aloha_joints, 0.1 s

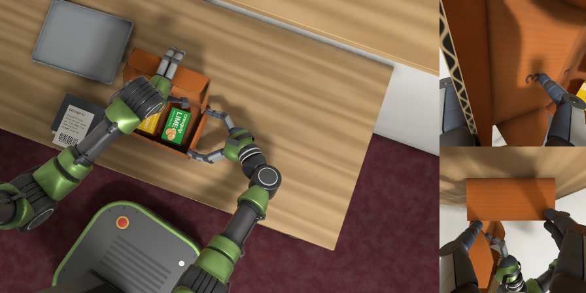R joints -1 11 56 86 -55 143, 519 3 859, -17 88 -43, -97 -23 -8, 105, tips 0 -61 146, 12 60 146, -12 61 146. L joints -14 4 99 -5 -91 25, 604 146 955, 78 16 -60, -59 -12 -80, 87, tips 0 52 145, 12 -52 147, -12 -51 147. Torso joints 735. Base. Camera 326 -180 2309, 13 8 -99, 56 -83 0
[-0.250, 0.072, 1.725, -0.094, -1.596, 0.436, 0.69, 0.000, 0.052, 0.145, 0.012, -0.052, 0.147, -0.012, -0.051, 0.147, -0.025, 0.197, 0.976, 1.494, -0.953, 2.490, 0.83, 0.000, -0.061, 0.146, 0.012, 0.060, 0.146, -0.012, 0.061, 0.146, 0.735, 0.000, 0.000, 0.000]

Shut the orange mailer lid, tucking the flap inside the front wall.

[-0.246, 0.080, 1.709, -0.090, -1.594, 0.432, 0.68, 0.000, 0.052, 0.145, 0.012, -0.051, 0.147, -0.012, -0.051, 0.146, -0.033, 0.202, 0.940, 1.497, -0.928, 2.447, 0.71, 0.000, -0.060, 0.146, 0.012, 0.057, 0.147, -0.012, 0.054, 0.148, 0.734, 0.000, 0.000, 0.000]
